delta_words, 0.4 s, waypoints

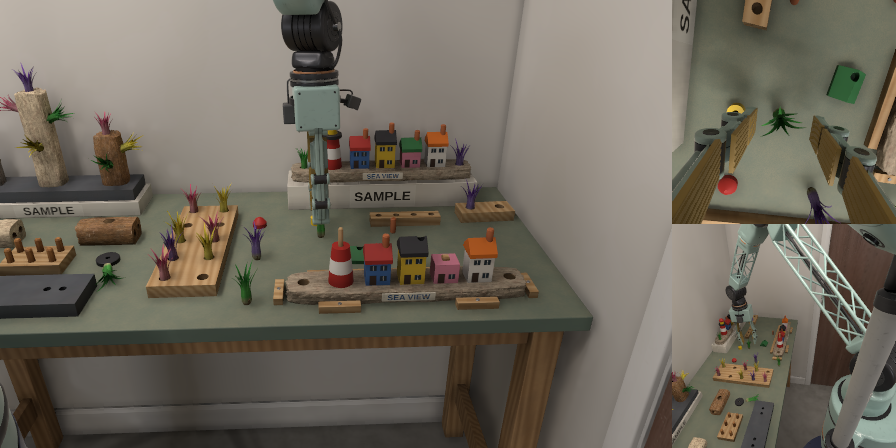R -36 471 983, 2 100 -9, 11 -9 -99, 68. Base. Camera 544, 0 46 89, 100 1 0

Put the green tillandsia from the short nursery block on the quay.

R right 0 tipaway 0 close 16 B500500500
